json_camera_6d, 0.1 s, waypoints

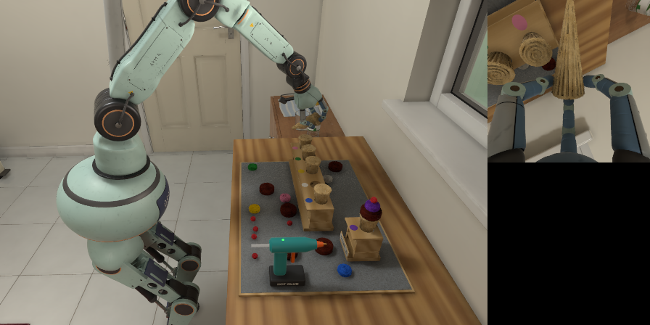R 266 -157 1174, 47 60 65, 65 -73 20, 33, tips 0 -33 147, 27 16 146, -8 4 146. Base. Camera 1487, -3 -83 -56
{"arm": {"position": [0.266, -0.157, 1.174], "rotation": [-0.591, -0.328, 0.738, 0.653, -0.731, 0.198], "gripper": 0.033, "thumb": [0.000, -0.033, 0.147], "index": [0.027, 0.016, 0.146], "middle": [-0.008, 0.004, 0.146]}, "base": [0.000, 0.000, 0.000]}

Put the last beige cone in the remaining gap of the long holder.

{"arm": {"position": [0.261, -0.160, 1.143], "rotation": [-0.596, -0.230, 0.769, 0.549, -0.816, 0.181], "gripper": 0.018, "thumb": [0.000, -0.028, 0.146], "index": [0.020, 0.011, 0.144], "middle": [-0.002, 0.001, 0.143]}, "base": [0.000, 0.000, 0.000]}
